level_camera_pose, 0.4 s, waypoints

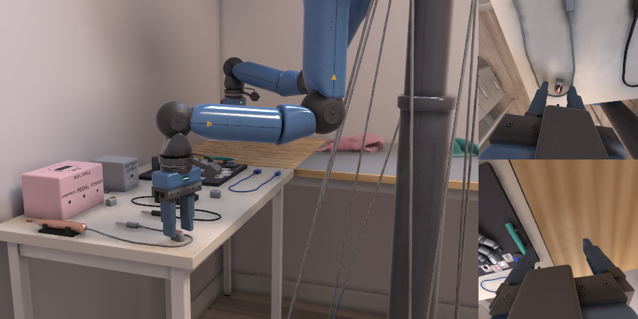R -18 286 1809, 0 100 0, 44 0 90, 94. L -126 358 1023, 0 100 0, 64 0 77, 39. Base. Camera 387, 0 21 98, 100 0 0
R496571702500600500544500590094 L468590506500600500564500577039 B500500500

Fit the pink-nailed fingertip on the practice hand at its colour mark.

L468593506500600500564500577028
